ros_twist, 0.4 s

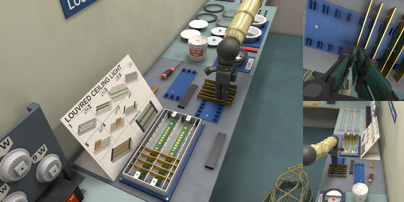R 572 -163 61, 1 0 -100, -11 -99 0, 8. Camera 515 742 812, 31 -69 -66, -94 -34 -8

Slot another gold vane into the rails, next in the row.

twist: {linear: {x: 0.002, y: 0.001, z: -0.065}, angular: {x: 0.00, y: 0.00, z: 0.00}}
gripper: {position: 0.009}
